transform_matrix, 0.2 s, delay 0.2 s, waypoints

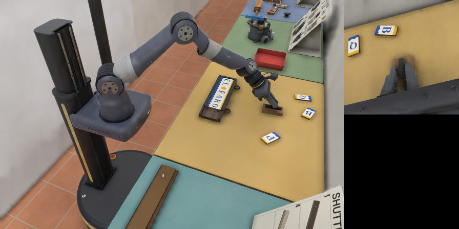R 727 284 46, 70 3 -71, 6 -100 1, 17. Base. Camera 635 -730 795, -28 69 -67, 93 37 -1
matrix: 0.710 0.056 0.702 0.727 0.047 -0.998 0.032 0.284 0.703 0.010 -0.711 0.046; gripper: 0.017
base: 0.000 0.000 0.000

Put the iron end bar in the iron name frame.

matrix: 0.705 0.070 0.705 0.727 0.059 -0.997 0.040 0.284 0.707 0.013 -0.708 0.048; gripper: 0.000
